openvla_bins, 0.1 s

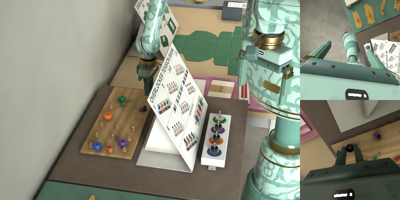R -4 -37 2007, 1 84 54, -34 51 -79, 24. L 266 -25 1193, 1 85 53, -66 -39 64, 110. Base. Camera 1080, -1 -85 -53

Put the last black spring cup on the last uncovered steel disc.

123 125 110 128 134 132 34 128 128 128 128 128 128 255 128 128 128
